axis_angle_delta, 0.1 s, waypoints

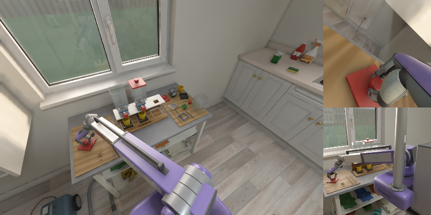R 727 294 35, 1 0 -100, 23 97 0, 21, tips 15 26 122, 24 62 123, 7 61 123, -8 29 71, -16 30 61. Base. Camera 23 125 874, 58 -41 -71, -58 -82 0

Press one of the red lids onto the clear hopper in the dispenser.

position: -0.3 -0.3 4.4; rotation: 0.11 0.40 -0.91 0.5; gripper: 0.6; thumb: 0.1 1.2 -0.3; index: -0.1 -0.5 -0.1; middle: 0.0 -0.5 -0.2; ring: 0.0 -0.1 -0.5; little: 0.0 0.1 -0.3
base: 0.1 0.0 0.0
